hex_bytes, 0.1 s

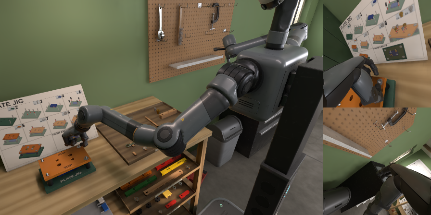R 485 390 1393, 30 93 21, 27 -29 92, 96, tips 17 -13 122, 29 106 123, 6 107 125, -18 107 121. L -377 606 717, 0 100 1, 97 0 -23, 12, tips 17 -26 107, 26 -66 109, 6 -44 75, -13 -40 66. Base. Camera 687, 1 49 87, 100 -1 0

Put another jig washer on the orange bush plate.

80080080080080080000080080080080080080080080080080080080083A8797718028007F2E3A800800800800800800800800800800800800800800800
